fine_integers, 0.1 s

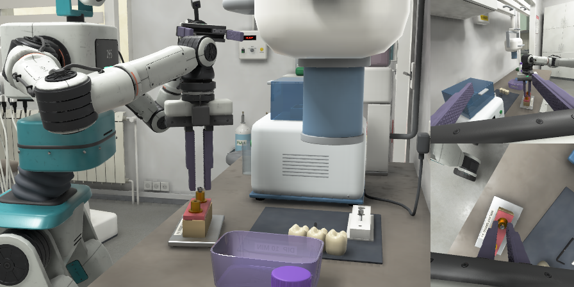R 394 -272 932, 0 0 -100, 97 23 0, 19. L 394 175 1230, 35 -93 -7, -93 -35 7, 128. Base. Camera 512 -1358 1203, -8 98 -17, 100 8 -1
39406,-27153,93231,19509,24579,50,1859,39448,17452,122963,15487,-9997,13800,12800,0,0,0

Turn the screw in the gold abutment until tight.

39399,-27176,93259,13490,28343,63,1859,39434,17469,122979,15487,-9996,13798,12800,3,-1,1
